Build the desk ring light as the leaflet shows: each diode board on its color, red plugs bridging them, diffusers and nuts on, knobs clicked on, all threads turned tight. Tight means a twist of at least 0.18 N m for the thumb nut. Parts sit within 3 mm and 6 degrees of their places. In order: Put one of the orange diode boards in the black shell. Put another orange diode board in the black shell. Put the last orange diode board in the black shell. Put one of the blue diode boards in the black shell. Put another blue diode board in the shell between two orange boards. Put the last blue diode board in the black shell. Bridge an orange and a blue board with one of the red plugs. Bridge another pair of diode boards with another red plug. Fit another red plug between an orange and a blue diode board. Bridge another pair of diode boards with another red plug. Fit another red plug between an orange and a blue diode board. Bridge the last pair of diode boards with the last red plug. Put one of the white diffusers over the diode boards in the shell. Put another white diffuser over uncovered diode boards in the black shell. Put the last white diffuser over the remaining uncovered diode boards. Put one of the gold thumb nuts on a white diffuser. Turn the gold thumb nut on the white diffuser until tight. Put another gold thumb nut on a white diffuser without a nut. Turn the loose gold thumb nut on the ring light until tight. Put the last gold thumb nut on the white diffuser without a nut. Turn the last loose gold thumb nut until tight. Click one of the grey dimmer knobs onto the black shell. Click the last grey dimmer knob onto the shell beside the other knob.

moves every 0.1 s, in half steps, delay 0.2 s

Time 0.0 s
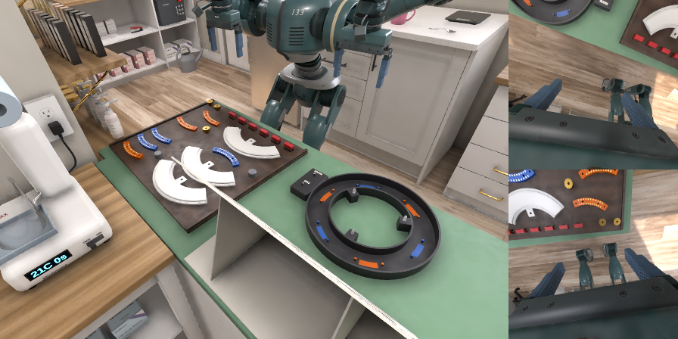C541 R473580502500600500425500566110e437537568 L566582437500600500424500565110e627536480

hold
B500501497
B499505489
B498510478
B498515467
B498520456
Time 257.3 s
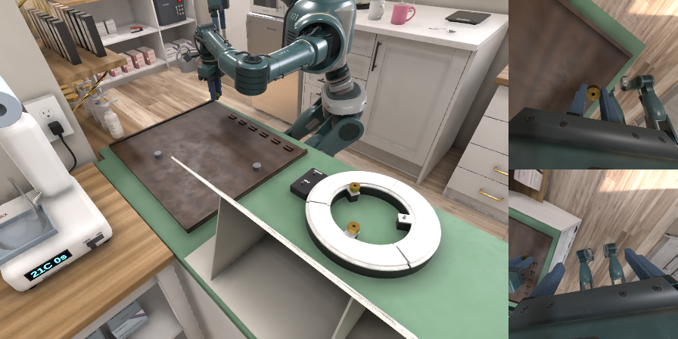C541 R463580564500600500512500599110e498537630 L463618494499600500534500594024e502573426

L563498411501424497500
L563500411499424498500
L562500414499426498500
L562498414499426498500
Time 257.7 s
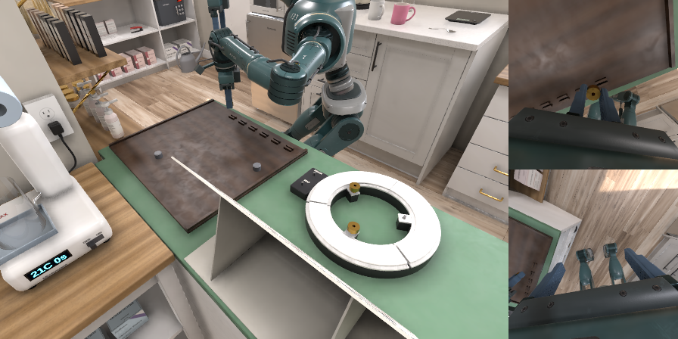C541 R463580564500600500512500599110e498537630 L477618472500600500472499596024e526574415

L564498413499424498500
Re500498500 L565498414500424500500e628514502
L563498415500426500500e624518512
L565498414500426500500e618516523
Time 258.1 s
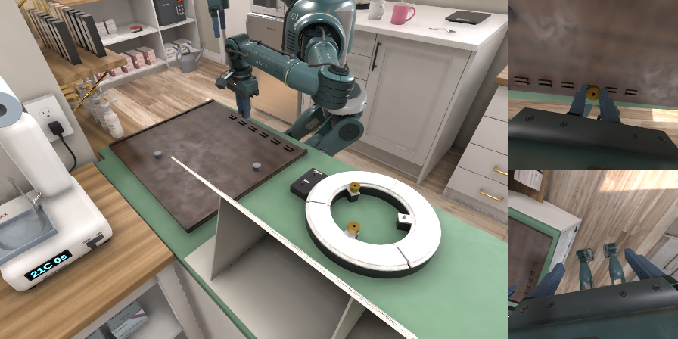C541 R463580564500600500512500599110e498537630 L489617456500600500431500572024e553575412

L565500414499426498500
L566498416499424498500e605488537
L567498418499426498500
L567498418499426498500
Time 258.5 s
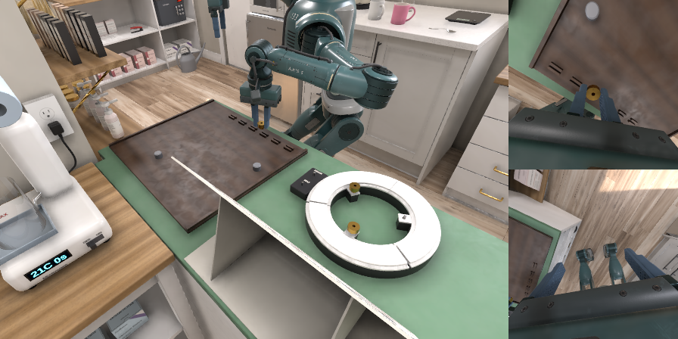C541 R463580564500600500512500599110e498537630 L503617438499600500403499525024e577577418

L567498418500426500500
L569498416500426500500e561500543
L570498418499426498500e550502538
L573498419499424498500e541498535
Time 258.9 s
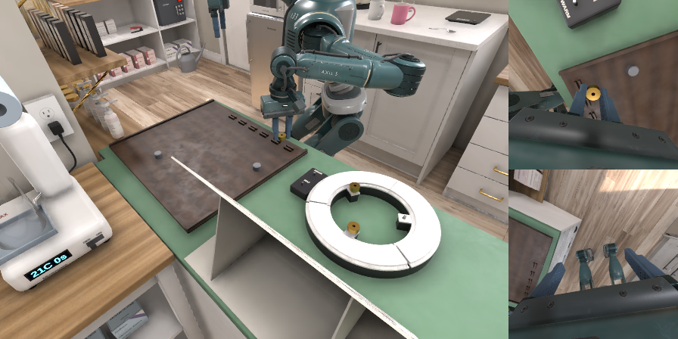C541 R463580564500600500512500599110e498537631 L518617420499600501405500470024e593575428

L572498421497426499500e537496533
L574498420498426501500e529496528
L574498420500426500500e522500521
L574498420500424500500e511518512
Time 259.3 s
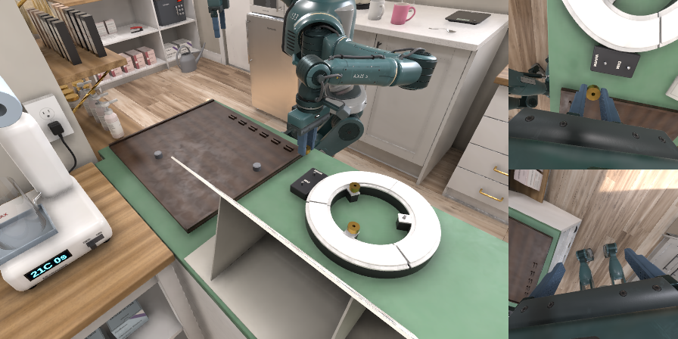C541 R463580564500600500512500599110e498537630 L533617403500600500435500424024e601575435

L574498420499424498500e503534505
L575498422499426498500e501518502
L575498422499426498500e498500497
L575496419499426498500e492494491
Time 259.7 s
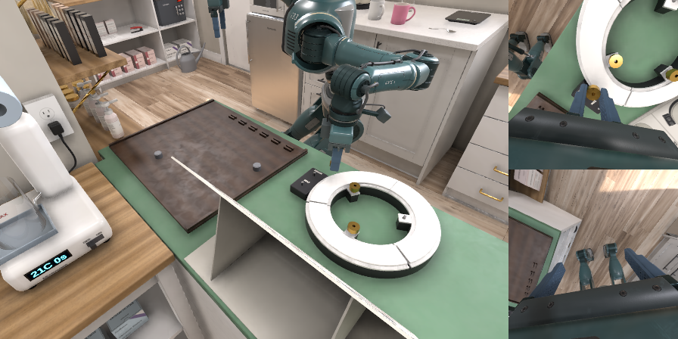C541 R463580564500600500512500599110e498537630 L549616386499600500485500401024e603579436

L574496420497426499500
L574498420497426499500
L572500424499428498500
L563496430499436498500
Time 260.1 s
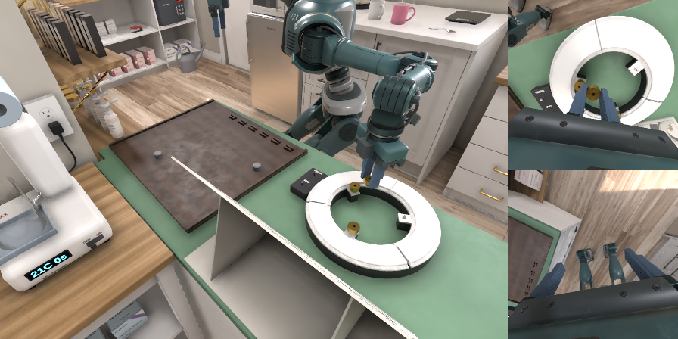C541 R463580564500600500512500599110e498537630 L565616370499600500539500408024e600577434

L547498448497452499500
L528498466497470499500
L510498483
L501498494499498498500
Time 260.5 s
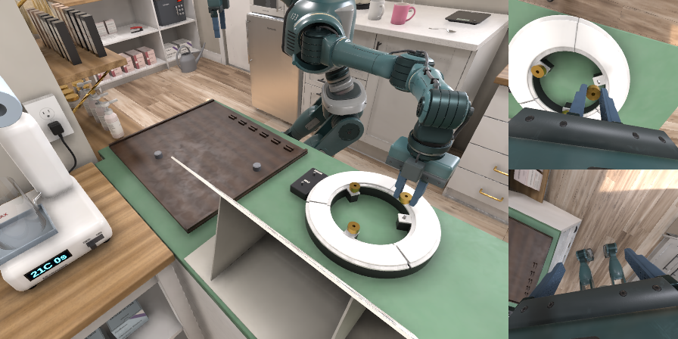C541 R463580564500600500512500599110e498537630 L577616358500600500573500432024e595575429

hold
L500500500
hold
hold
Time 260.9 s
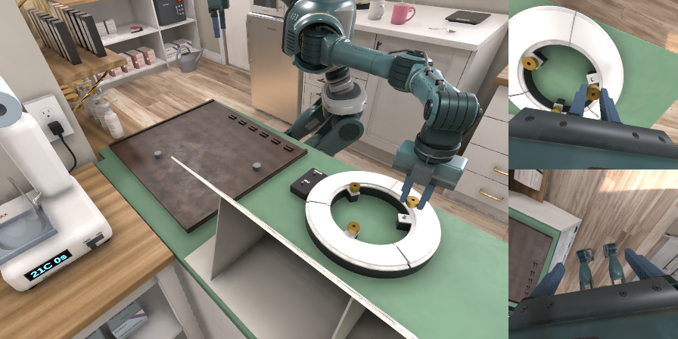C541 R463580564500600500512500599110e498537630 L578616356500600499575499434024e595574429

hold
L498504504
L498508504503500501500
L499518503
L498528501
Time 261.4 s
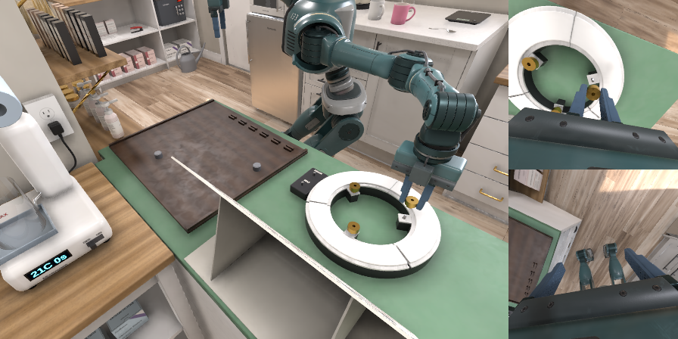C541 R463580564500600500512500599110e498537630 L578616357500600500575500434024e595575429

L498532501
L500530500
L500522500
L500516500
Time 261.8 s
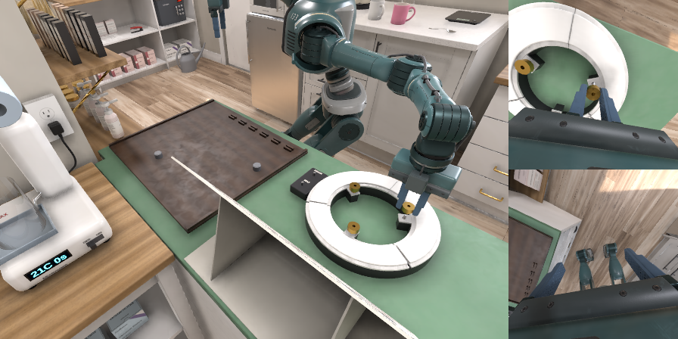C541 R463580564500600500512500599110e498537630 L577623357500600501575500434024e595578429

L500512500
L500512500
hold
hold
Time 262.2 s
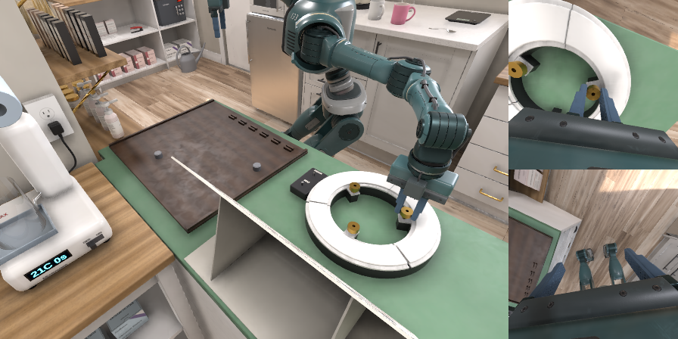C541 R463580564500600500512500599110e498537630 L578626357500600501575500434024e595579429

L497504499500550500500
L497504499500598500500
L498504501500618500500
L498504501500620500500
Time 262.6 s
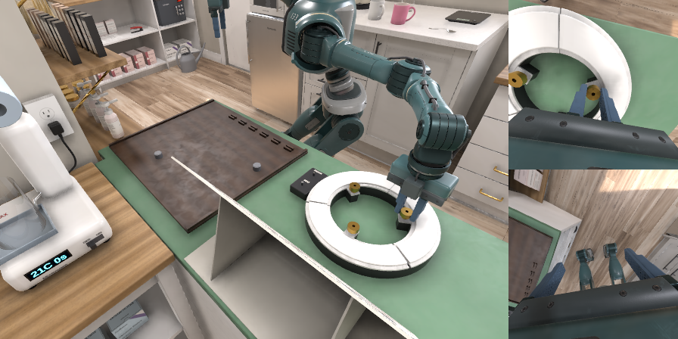C541 R463580564500600500512500599110e498537630 L578626357500600500549500413024e595579429

L498504501499622498500
L498504501499620498500
L498504501501622497500
L498504501502622499500
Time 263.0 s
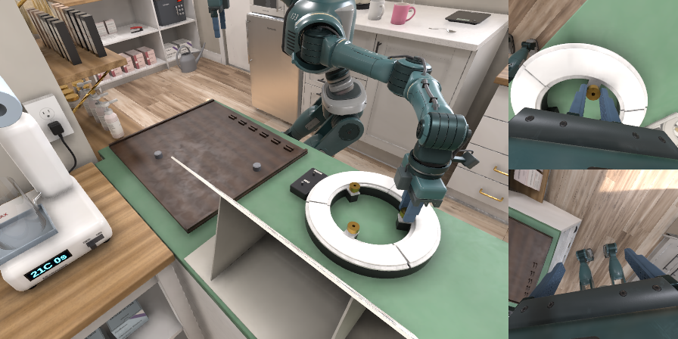C541 R463580564500600500512500599110e498537630 L578626357500600500465500406024e596578430

L498502501502622499500
L498502501502620499500
L498502501502622499500
L498502501501622497500
